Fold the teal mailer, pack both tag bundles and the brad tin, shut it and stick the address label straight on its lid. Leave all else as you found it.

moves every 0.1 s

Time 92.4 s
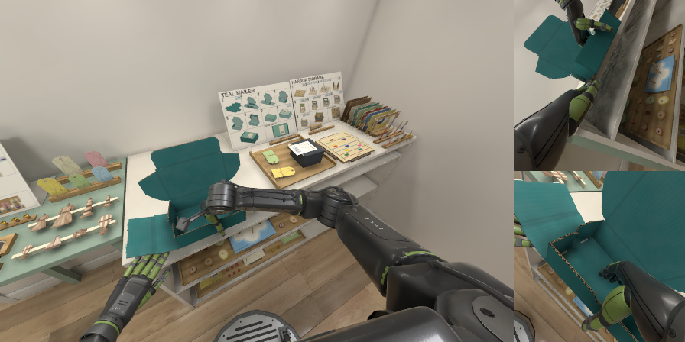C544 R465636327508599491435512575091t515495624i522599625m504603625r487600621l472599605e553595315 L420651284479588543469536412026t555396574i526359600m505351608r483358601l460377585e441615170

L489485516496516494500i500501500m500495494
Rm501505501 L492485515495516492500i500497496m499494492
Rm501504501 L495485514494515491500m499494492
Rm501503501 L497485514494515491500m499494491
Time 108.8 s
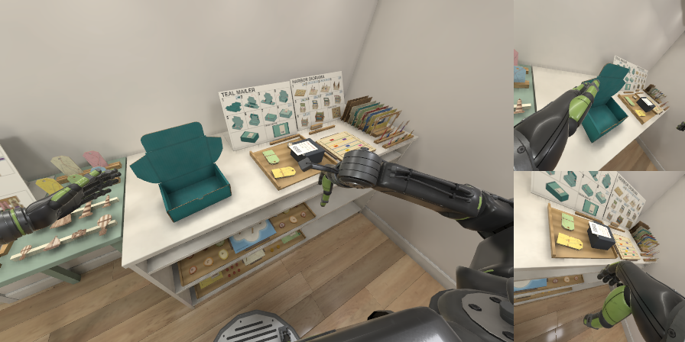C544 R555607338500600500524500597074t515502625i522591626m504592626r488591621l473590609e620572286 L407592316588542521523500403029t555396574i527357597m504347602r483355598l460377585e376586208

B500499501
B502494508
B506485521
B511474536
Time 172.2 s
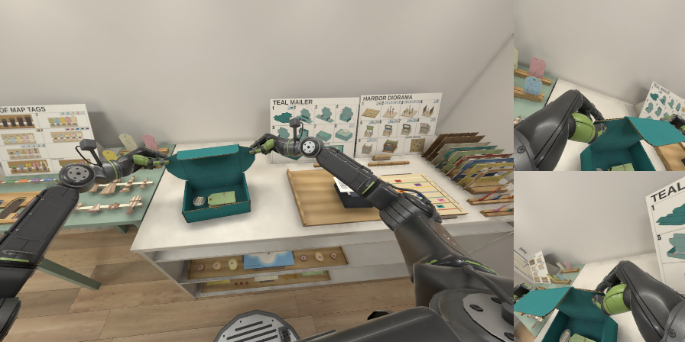C544 R496597379410540484483500599000t515540624i517550625m506544570r490541562l479540556e592590304 L423597362588539525527500404000t515459624i517448625m507456571r491460563l479461557e387593252

R501499498500501500500m500500497r500500497l500500498 L500498498500499500500m500500497
R501499496500506500500m500500497r500500497l500500498 L501499496500494501500m500500497r500500497l500500498
R501500493500511500500 L502499494500489501500m500500497r500500497l500500498
R500500489500513500500m500500497r500501498l500501498 L502500491500486500500
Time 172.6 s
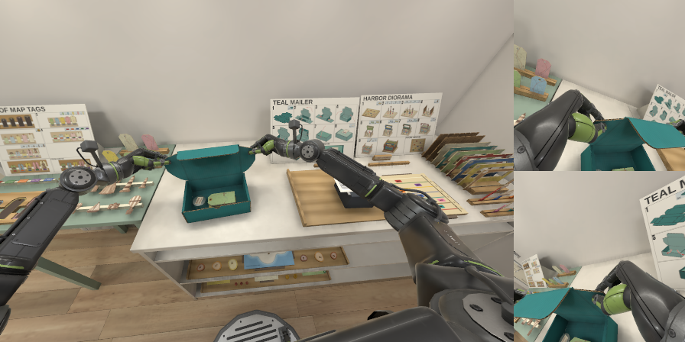C544 R496597378409540492491500600000t515540624i517550625m506544566r490540558l479540553e595589303 L423597361586540532535500406000t515459624i517448625m507456567r491460559l479460554e385593248

R499500488500514500500 L503500491499485500500m500500497r499499498l500499498
R498500488500516500500 L504500491499484500500
R497500489500517500500m500501498r499501499l500501499 L506501491500483500500
R496499490500518501500 L507501491500483500500m500499498r500499499l500499499
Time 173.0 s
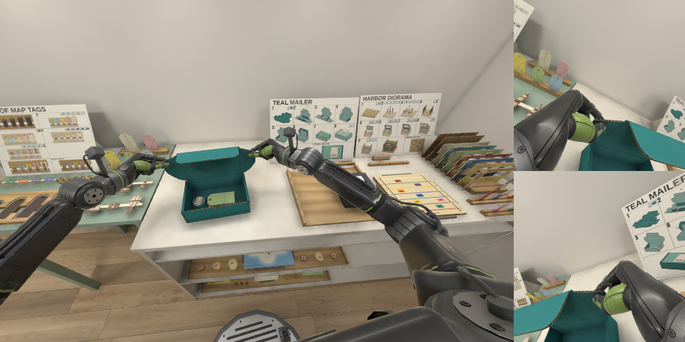C544 R496597375409540513514500599000t514540623i517551625m507544564r490541557l478541552e595598298 L424597359576541551556500417000t514458623i517448625m507456564r490459558l479459552e381592241

R495499490500518501500 L508501492500482499500
R494499489500519500500t507536479i509460473r500501499 L509501493500481499500
R493499489500519500500 L511501493500481500500t508466480r500499499
R491499489500519501500e466523494 L512501493500481500500
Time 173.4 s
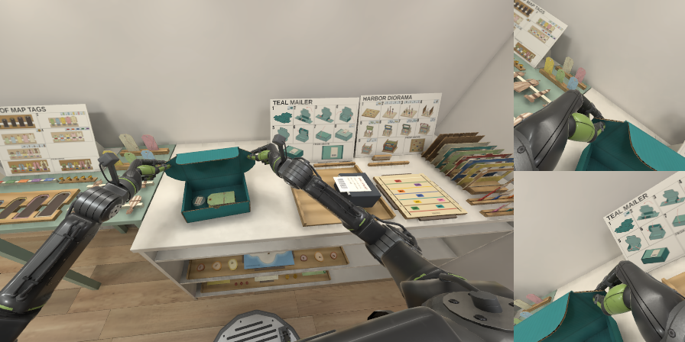C544 R496597372417540538541500591000t514541623i517551626m506545563r490542556l478542551e585610293 L426597356559540570576501435000t514456623i517446625m507455563r490458557l478458551e390605240

R491499489500518501500 L512501494500482499500i508538475r500499499
R490499489500518500500 L514501495500482499500
R488499490500518500500 L516500496500482500500e535522517
R487500490500518500500 L516501496499482500500
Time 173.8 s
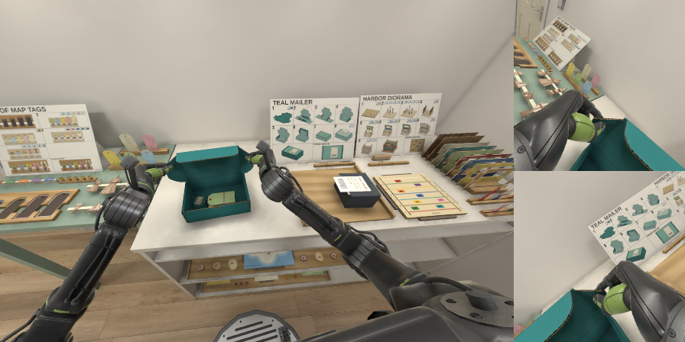C544 R494597369430540559565500576000t514541623i517552626m506545563r490543556l478542551e570617291 L428597354538539584591501458000t514456623i516445626m507455563r490458556l478458551e403616244

R487500490500518500500t508534481 L516501497499482499500
R484500490500515500500e463502503 L518501498499484499500
R481500490500512500500e468497506 L522502499499487500500
R483503487500508501500e477500500 L522505496500494500500
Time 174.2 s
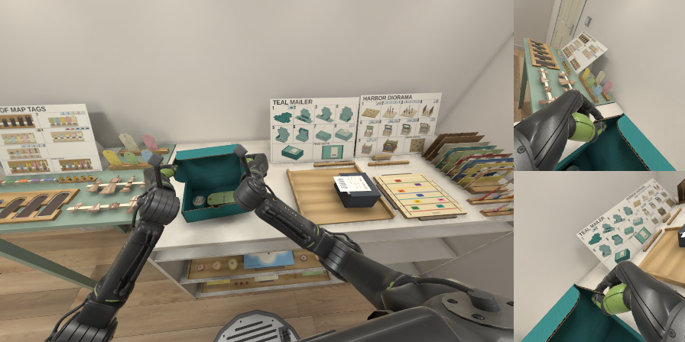C544 R490597367446539575581500559000t516540623i517552626m506545563r490543556l478542551e555619291 L433597354517539591598500481000t516457623i516446625m507455563r490458556l478458551e418621251

R487508482501503501500 L519510489501500499500
R492514478502500502500t505536479 L514516483502504499500
R494517475503499502500 L512519480503506499500
R496519477502499502500 L509523481503506498500e491507469
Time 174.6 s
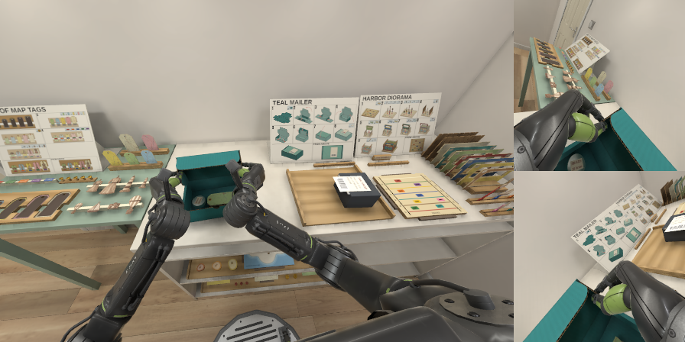C544 R489601359450534580585499553000t516540623i516553626m506545563r490543556l478542551e554623286 L437601347517534592598501481000t517458624i517445625m507455563r490458556l478458551e419625244

R497522479502499502500 L508525483503507498500
R497525482502498502500e511508483 L507527486502507498500t503465480
R498527484502498502500e512507484 L507529488502507498500
R498529487501499502500e511507485 L506530491501506498500
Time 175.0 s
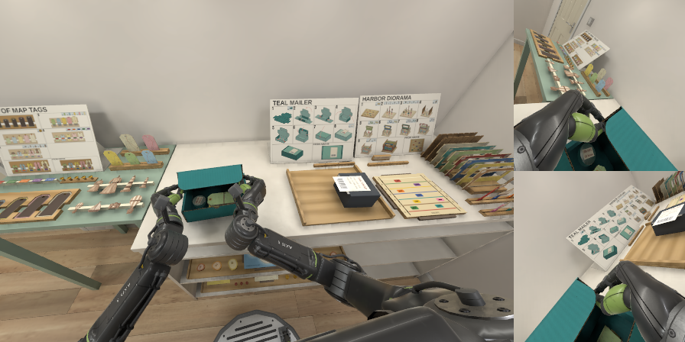C544 R490608353450528582585499552000t516540623i517553626m506545563r490543556l478542551e559627279 L439608342523528593597501476000t517458624i517445625m507455563r490458556l478458551e415626231

R499528490501499502500 L505530492501506498500
R498521494 L504522495501505498500
R497513497499498500500 L504514499
R497506500 L504507501498503499500
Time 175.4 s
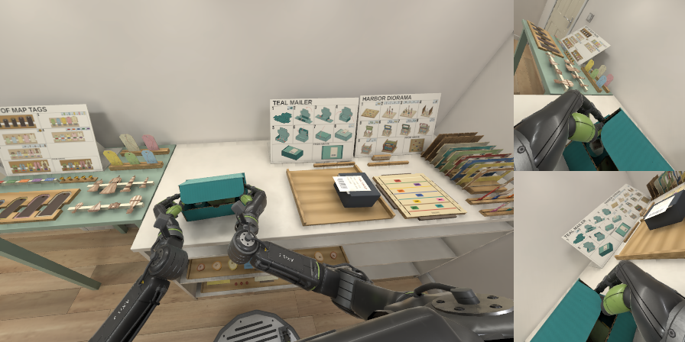C544 R491616349451523584586499551000t517540623i517553626m506545563r490543556l478542551e561628275 L439616338528523593596501471000t515458624i517445625m507455563r490458556l478458551e414627224

Rt504535480
Lt505466481i508538476
Lt502483493i503520491
Lt500501500i500499500
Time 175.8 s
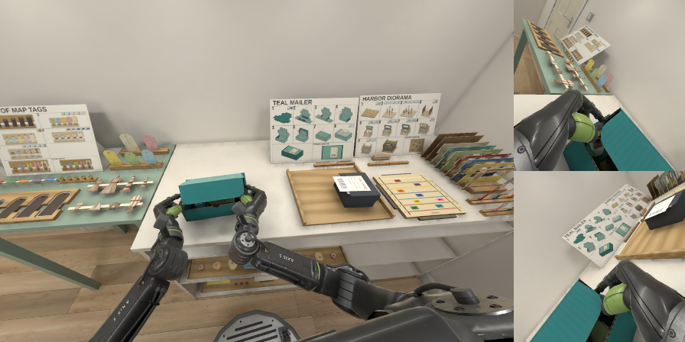C544 R491616349450523584586499551000t517540623i517553626m506545563r490543556l478542551e562628275 L439616338528523593596501471000t516460624i518445626m507455563r490458556l478458551e414627224

Lt500502500i499498500
Lt499503500i499496500
Lt499508500i499495499m500501503r500501502l500501501
Lt499508500i498495499m500502504r500501504l500501503
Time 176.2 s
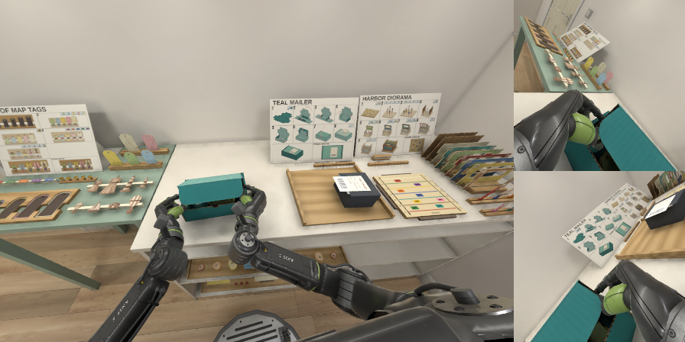C544 R491617349450523584586499551000t516540623i517552626m506545563r490543556l478542551e561628275 L440617338530524592595500469004t515466624i516437625m507456565r490458557l478459552e414626223

Li498496499m500501507l500501503
Li498497499m500500506r500501506l501501505
L497498493500501500500t500503500i499497499l500500503
L491493481500502500500i499498500r500501505l500500503e483491483
